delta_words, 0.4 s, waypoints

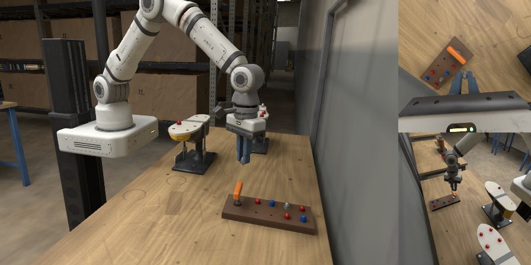R 128 293 686, 1 100 -1, -53 1 85, 13. Camera 442, 0 30 95, 100 0 0

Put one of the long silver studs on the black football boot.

R left 35 up 49 away 93 ccw 32 close 13
